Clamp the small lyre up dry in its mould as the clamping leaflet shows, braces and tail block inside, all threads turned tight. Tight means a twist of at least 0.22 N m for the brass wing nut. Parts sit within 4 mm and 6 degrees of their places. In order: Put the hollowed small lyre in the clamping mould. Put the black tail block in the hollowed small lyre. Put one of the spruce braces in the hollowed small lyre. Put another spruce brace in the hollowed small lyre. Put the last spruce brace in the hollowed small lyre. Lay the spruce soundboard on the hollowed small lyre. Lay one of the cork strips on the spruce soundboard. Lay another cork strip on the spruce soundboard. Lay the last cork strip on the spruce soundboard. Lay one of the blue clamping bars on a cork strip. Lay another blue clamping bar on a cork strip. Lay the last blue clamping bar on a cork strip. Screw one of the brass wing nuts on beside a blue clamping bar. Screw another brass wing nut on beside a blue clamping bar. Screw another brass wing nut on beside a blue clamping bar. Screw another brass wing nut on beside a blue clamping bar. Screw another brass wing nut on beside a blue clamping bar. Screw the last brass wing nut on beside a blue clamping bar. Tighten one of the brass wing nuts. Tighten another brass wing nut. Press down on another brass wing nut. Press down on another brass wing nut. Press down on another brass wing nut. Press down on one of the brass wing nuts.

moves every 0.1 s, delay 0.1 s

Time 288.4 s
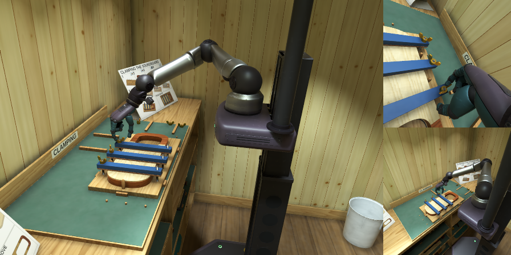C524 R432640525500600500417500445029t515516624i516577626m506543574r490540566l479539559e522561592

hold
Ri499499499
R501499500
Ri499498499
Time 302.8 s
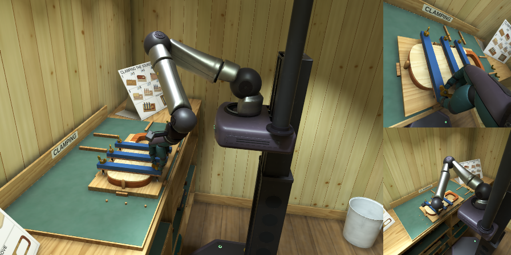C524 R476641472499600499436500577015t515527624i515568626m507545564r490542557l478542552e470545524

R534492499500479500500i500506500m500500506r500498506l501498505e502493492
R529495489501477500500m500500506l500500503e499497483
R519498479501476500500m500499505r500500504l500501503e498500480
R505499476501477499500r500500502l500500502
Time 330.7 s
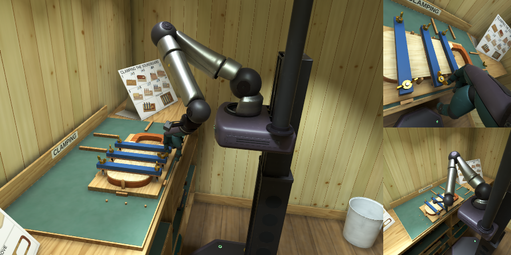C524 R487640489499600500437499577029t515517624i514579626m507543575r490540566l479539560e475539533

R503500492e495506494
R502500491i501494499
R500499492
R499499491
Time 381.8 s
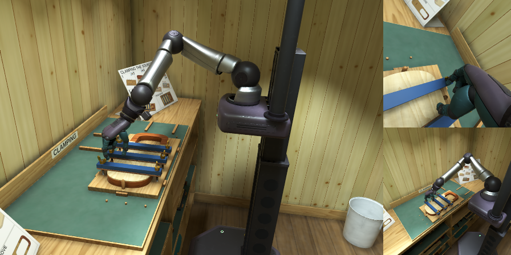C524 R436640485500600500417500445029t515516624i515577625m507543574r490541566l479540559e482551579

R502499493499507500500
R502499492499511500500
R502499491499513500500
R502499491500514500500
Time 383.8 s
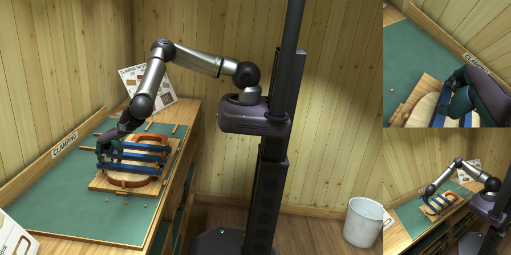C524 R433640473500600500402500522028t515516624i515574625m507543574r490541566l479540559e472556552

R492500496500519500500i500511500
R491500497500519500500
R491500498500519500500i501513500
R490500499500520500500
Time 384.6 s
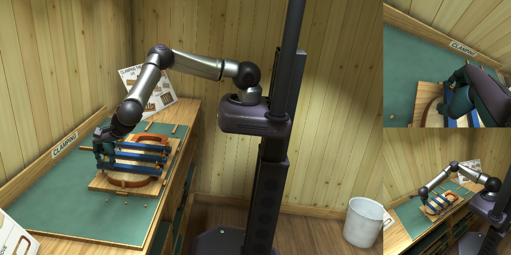C524 R429640471500600500420500560026t515516624i515571625m507543574r490541566l479540559e470561539

R487500505500524500500i501521500
R488500508500519500500i501522500
R490500511500513501500i500524500
R492500513i500525499
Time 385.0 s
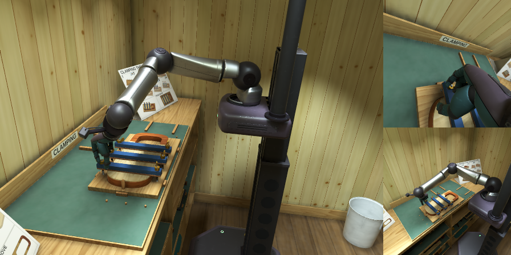C524 R427639471500600500434500576026t515516624i516571625m507543574r490541566l479540559e470563534

R494500515i499526499
R495500517i499528499e499502511
R496500518i498531499
R497500519i497534499
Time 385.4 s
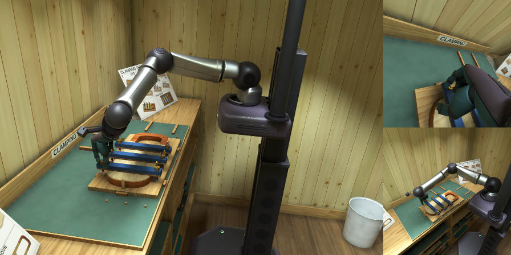C524 R427639472499600499435500576024t515516624i518567624m507543574r490541566l479540559e470563535

R500499502500500500500i497536498 B500500500
Ri495538497
Ri494540496
Ri495536496
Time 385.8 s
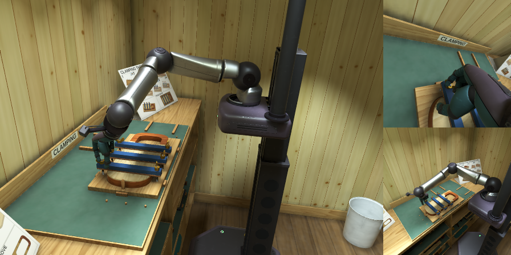C524 R428639470499600499434501575028t515516624i516575625m507543574r490541566l479540559e470562535

hold
Ri496533495
hold
R495501509i497530495
R495502509
R498500508
R502497508
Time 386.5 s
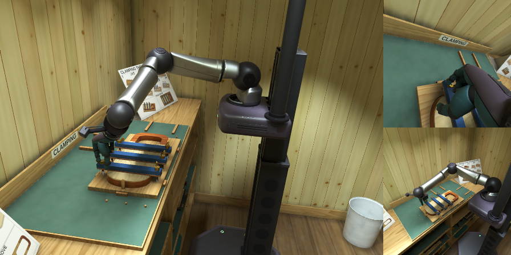C524 R428639470499600499434501575030t515516624i514578626m507543574r490541566l479540559e470562534

R510494507i498529495
R519490508
R533490507i497525495e501492506
R546491506i496520496e503483502
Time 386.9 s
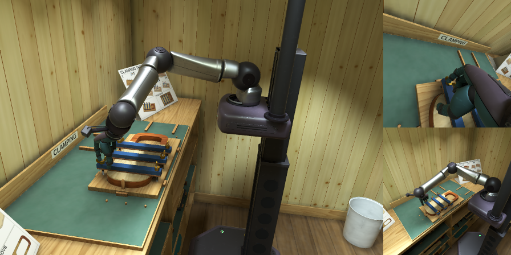C524 R431638471499600499435500576039t515516624i514597624m507543574r490541566l479540559e470560536

R558494500i501483503e504481497
R564496498i503474504e507472489
R565497499i503476503e507474488
R563498501e508475486
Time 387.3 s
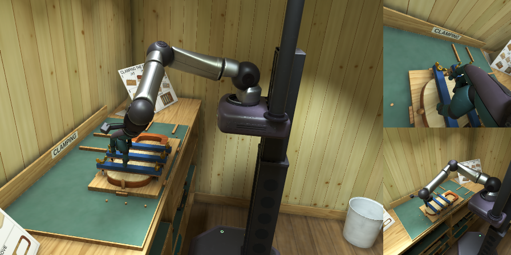C524 R448636470499600499435500576033t515516624i514585625m507543574r490541566l479540559e472553534

R558499501e509476484
R552499501e508481484
R543499501
R536500501
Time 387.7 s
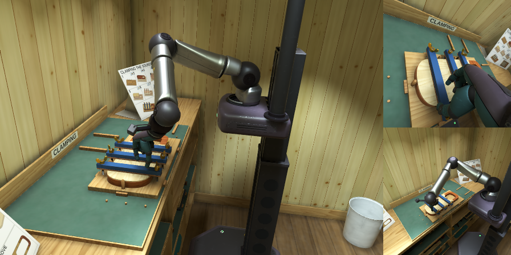C524 R466636469499600499435500576029t515516624i515578626m507543574r490541566l479540559e474546529

R525500501
hold
hold
hold
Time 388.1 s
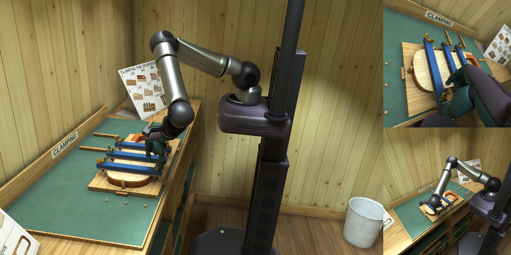C524 R473636469499600499435500576029t515516624i515578626m507543574r490541566l479540559e475546527

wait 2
R502501500
R503502498
R504504497500499500500
R504504496
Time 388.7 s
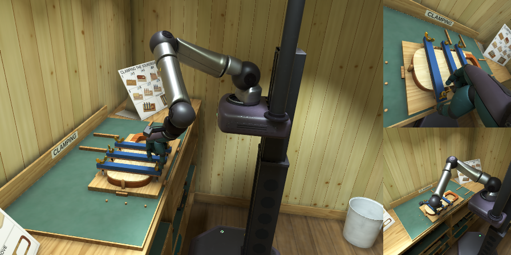C524 R474636469499600499435500576029t515516624i515578626m507543574r490541566l479540559e475546526

R504505497501499499500
R504505499
R503505502
R503505504
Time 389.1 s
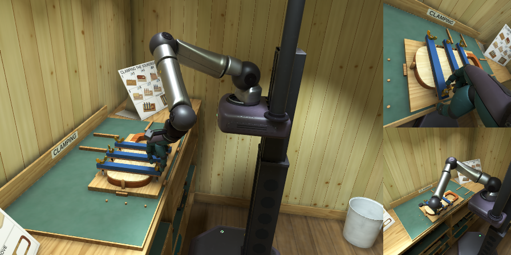C524 R475638468500600500434500575029t515516624i515578626m507543574r490541566l479540559e475547524

R503504505
R505503505
R506501505e499503502
R507500506e499503502
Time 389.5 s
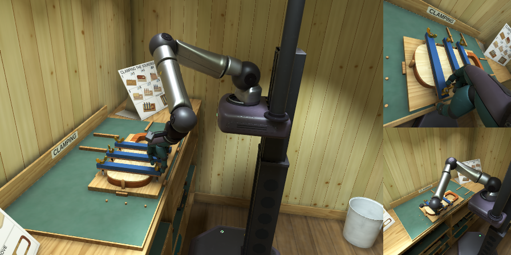C524 R476640469500600500434500575029t515516624i515578626m507543574r490541566l479540559e475548525

R507500506
R507500506
R508500505
R509499505
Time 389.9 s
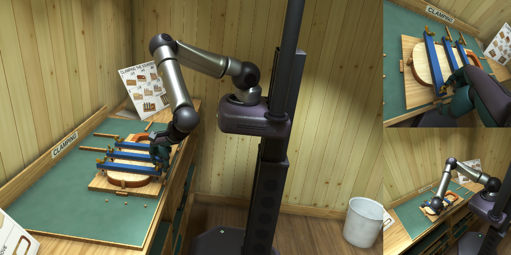C524 R477640470500600500434500575029t515516624i516578626m507543574r490541566l479540559e474548526

R510499504500500500500i498499499
R511499504
R512500503
R513500502i497496500
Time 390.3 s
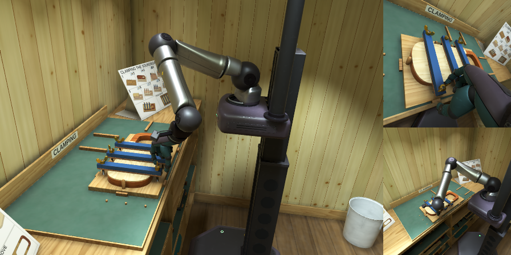C524 R479640470500600500434500575031t515516624i518581625m507543574r490541566l479540559e475547525

R514500502i496494499e504494491
R514500501i495492499e506491488
R514500500i494489499e506490488
R515500499i494486499
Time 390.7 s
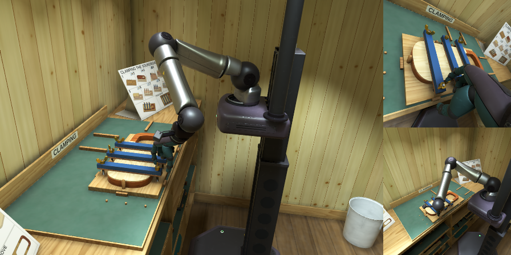C524 R480640470499600499433500574034t515516624i519586626m507543574r490541566l479540559e476545523

R501499502500500500500i494482499e498504502
Ri493479498
Ri494476498
Ri496478497
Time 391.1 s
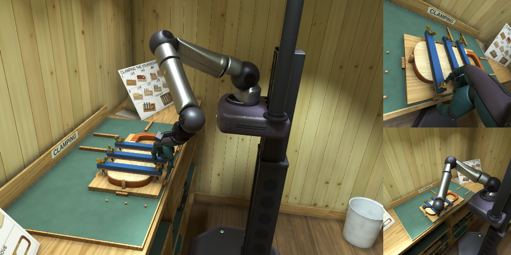C524 R479640469498600499432500573033t515516624i516584626m507543574r490541566l479540559e476545524

R506499502i497479497
Ri498479496
Ri499479496
R506499502i499478496
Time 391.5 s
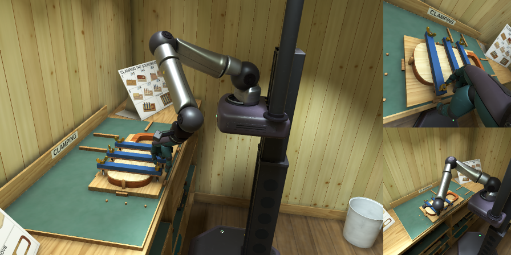C524 R478640470498600499432499573031t515516624i515581626m507543574r490541566l479540559e475545524

R502498503
R498496501i499478496
R497493498i500479496
R502490502
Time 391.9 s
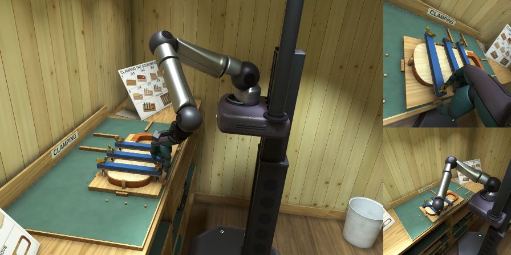C524 R477639470499600499432500573028t515516624i514575625m507543574r490541566l479540559e476545525

R510487511
R520488525i500490497e501490516
R525490536i499506501e501489521
R526495538i499515503e500492522
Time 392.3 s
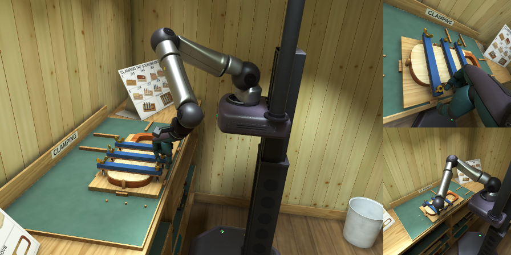C524 R481636474499600499433500574020t515516624i516560622m507543574r490541566l479540559e476542529

R523499535i499515503e500493518
R519500526e500496512
R512500516
hold
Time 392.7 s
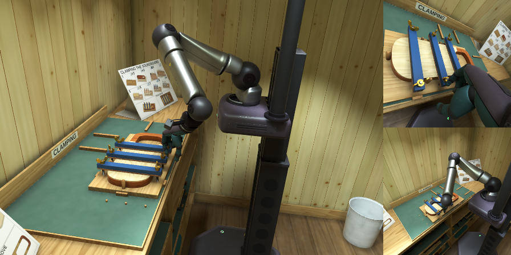C524 R488635484499600499433500574028t515516624i515576625m507543574r490541566l479540559e476540534

Ri500501500
hold
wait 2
R500500501
R499502502
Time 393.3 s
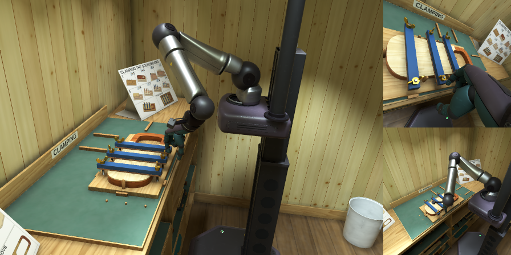C524 R488635485499600499433500574029t515516624i515577625m507543574r490541566l479540559e476540534

R498504502
R497506502500499499500
R497506502
R497506501
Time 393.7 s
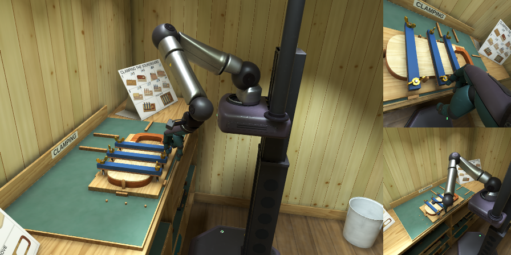C524 R487637485500600500432500574029t515516624i515577625m507543574r490541566l479540559e476540534

R498506500
R498506498
R498505497
R497503496
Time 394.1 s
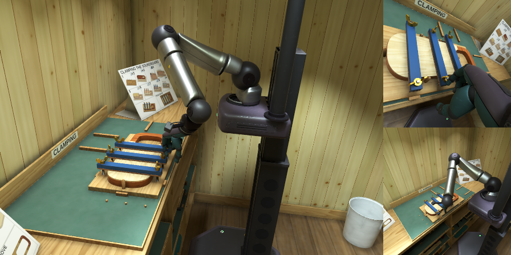C524 R486639484500600500432500574029t515516624i515577625m507543574r490541566l479540559e476542534

R496501496
R495500497
R494500498
R493499500
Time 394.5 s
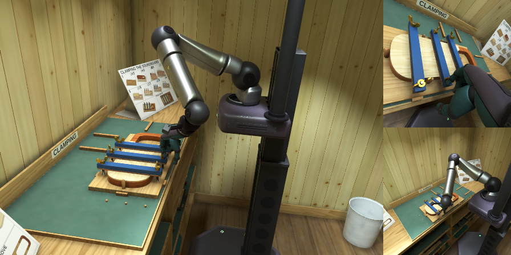C524 R485640483500600500432500573029t515516624i515577625m507543574r490541566l479540559e475542533

R492499501
R491499502e499502505
R491499502i502503500
R490500503i502506501
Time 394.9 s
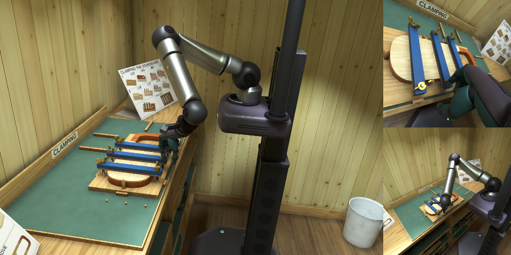C524 R483640484500600500433500574026t515516624i514571625m507543574r490541566l479540559e475542534

R489500504i502509501
R490500505i502511501
R489500506500499501500i502514501
R489500507i502517502
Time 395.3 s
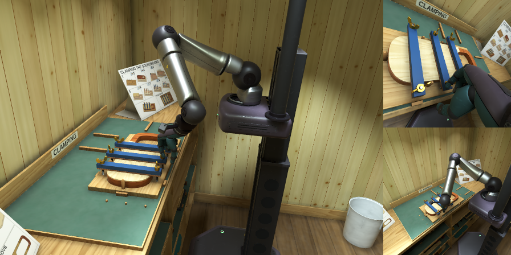C524 R482640484500600500433500574024t515516624i515566623m507543574r490541566l479540559e475542536

R488500509i502520502
R489500510i502524502
R499500500500500500500i502528502
Ri502533502
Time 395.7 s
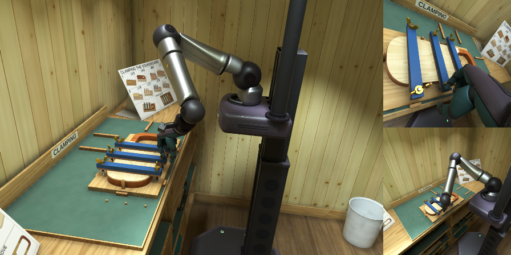C524 R482639486500600500432500574022t515516624i517562623m507543574r490541566l479540559e476541537

Ri501535501
Ri502534500
Ri502533499
Ri502533498
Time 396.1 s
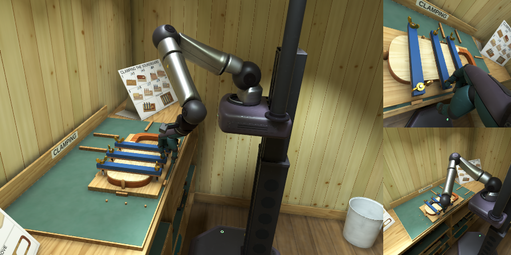C524 R483639484501600500432501574026t515516624i516572625m507543574r490541566l479540559e476541535

R495501504i501533497
R497502503i501533497
R500500503i501534496
R503497505
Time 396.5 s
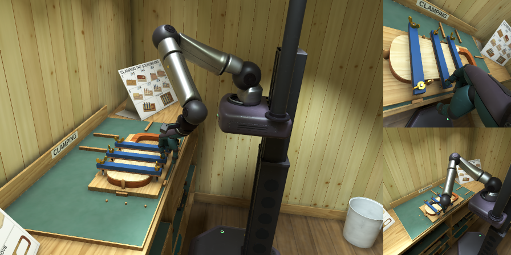C524 R484639483501600500432501574028t515516624i516576626m507543574r490541566l479540559e476541534

R504493512i500532496
R503490521e502492517
R503488533i499526496e503489528
R506491541i499495500e505487535
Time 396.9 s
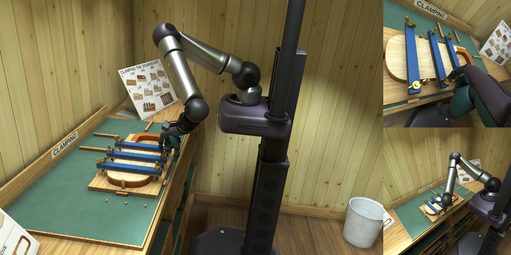C524 R485637488500600500433500574043t515516624i516606622m507543574r490541566l479540559e476539538

R509494545i499476503e506487537
R509496545i500475503e508487537
R508498541i500484501e508489533
R507499535e507491528
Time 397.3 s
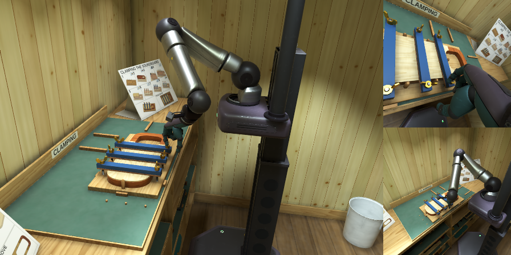C524 R487636502500600500432500574030t515516624i515580625m507543574r490541566l479540559e479535550

R506500526
hold
hold
hold
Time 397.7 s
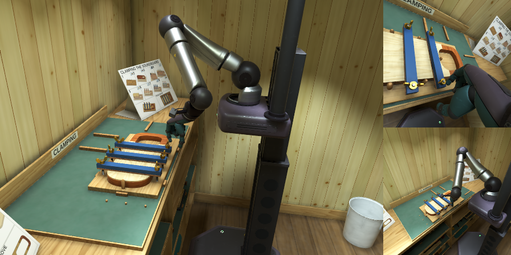C524 R489636508500600500432500574029t515516624i515578625m507543574r490541566l479540559e480533555

hold
R501500501
R502502501
R504503500
R505505500
R506505499
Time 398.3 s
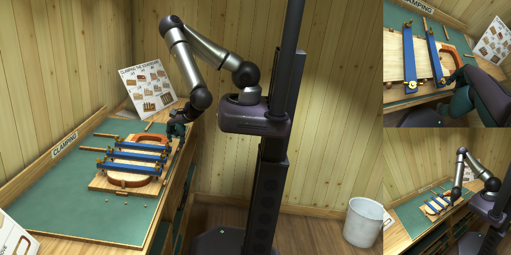C524 R489636508501600500432500574029t515516624i515578625m507543574r490541566l479540559e480534554

R504506499
R502506498
R501506497
R500506497
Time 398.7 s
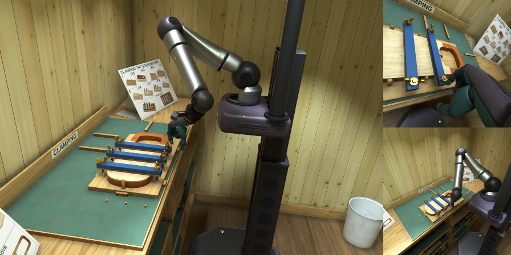C524 R490638507500600500432500574029t515516624i515578625m507543574r490541566l479540559e479536552

R499504496
R498502495
R497500495
R496500495
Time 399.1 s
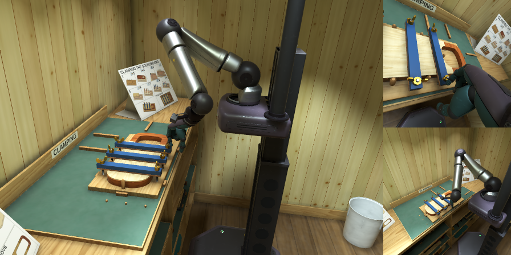C524 R489640506501600500432500574029t515516624i515578625m507543574r490541566l479540559e478537550

R495499496
R494499497
R493499498
R491499498
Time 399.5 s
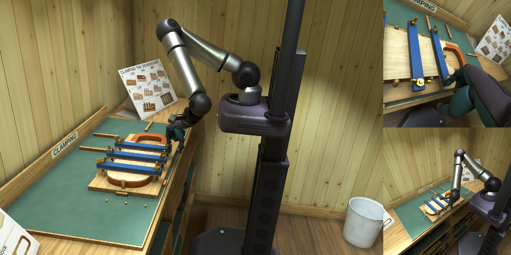C524 R488640505501600500433500574028t515516624i514576625m507543574r490541566l479540559e478537550

R490500498e500502505
R488500498i502503500e500502505
R487500498e500501506
R499500500500500500500i503506501
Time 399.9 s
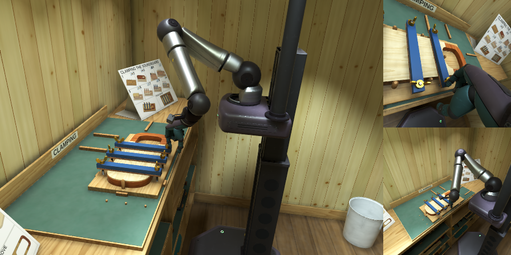C524 R488640505501600501434500575026t515516624i514572624m507543574r490541566l479540559e478537551

Ri503509501
Ri503510502
Ri503510501
Ri503510501
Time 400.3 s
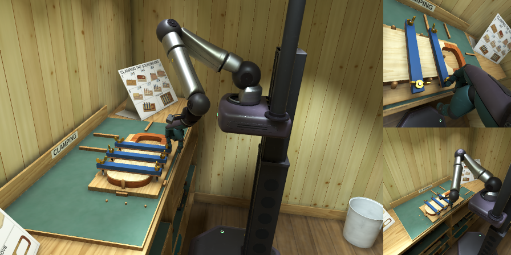C524 R488640505501600501434500575027t515516624i515574625m507543574r490541566l479540559e478537550

Ri503510501
hold
R498500500i502511501
R500500500
R502497502i502511500
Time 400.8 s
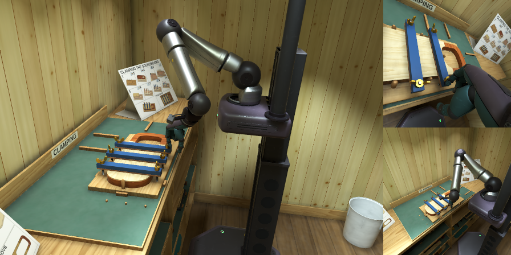C524 R488640505501600501434500575028t515516624i516576626m507543574r490541566l479540559e478537550

R503494505
R495491508
R481489510
R463490512i500506500e511489530
